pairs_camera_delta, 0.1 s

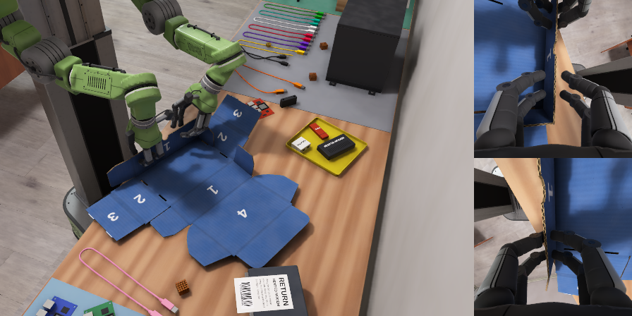R -252 -2 1157, -13 61 78, 70 61 -36, 0, tips 18 -10 143, 18 2 139, -18 3 140, -18 -10 143. L -158 -87 1216, -55 71 44, -69 -68 24, 24, tips 18 20 147, 18 -20 147, -18 -20 147, -18 20 146. Base. Camera 891, 3 -69 -72

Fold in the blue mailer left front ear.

R: position x=-2 y=+7 z=+10 rotation rx=+0.3 ry=-0.4 rz=+0.3 thumb thumb_x=+0 thumb_y=+21 thumb_z=-12 index index_x=+0 index_y=-24 index_z=-15 middle middle_x=+0 middle_y=-24 middle_z=-16 ring ring_x=+0 ring_y=+31 ring_z=-19 | L: position x=-1 y=+12 z=+10 rotation rx=-0.8 ry=+0.8 rz=-0.4 grip=+1 thumb thumb_x=+0 thumb_y=+0 thumb_z=+0 index index_x=+0 index_y=-1 index_z=+0 middle middle_x=+0 middle_y=-1 middle_z=+0 ring ring_x=+0 ring_y=+0 ring_z=+0 | base forward=+0 left=+0 turn_left=+0.0
